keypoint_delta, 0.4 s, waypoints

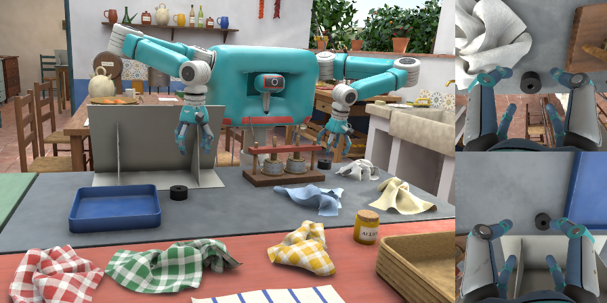R -87 291 1096, 0 100 1, -86 0 51, 80, tips 0 -46 123, 46 0 123, 0 47 123, -47 0 123. L 412 363 1431, -6 98 16, -52 11 -85, 79, tips 0 47 123, 46 0 123, 0 -46 123, -47 0 124. Base. Camera 452, 1 26 96, 100 -4 0

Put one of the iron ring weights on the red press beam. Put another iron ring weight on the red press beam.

R459561501496500502504500497t500500501i500500501m500500500r500500500 L492515525497501495502500503t500500500i500500500m500500500r500500500 B500500500
